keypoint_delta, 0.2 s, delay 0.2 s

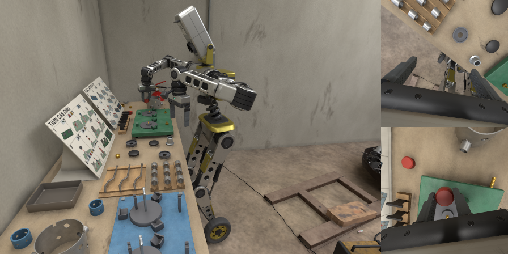R -319 449 1534, -11 98 18, 85 0 52, 35. L -49 366 930, 0 100 0, -57 0 82, 110. Base. Camera 571, 0 40 92, 100 -1 0

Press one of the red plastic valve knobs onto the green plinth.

R557500417528500511465500479 L500500500 B500500500
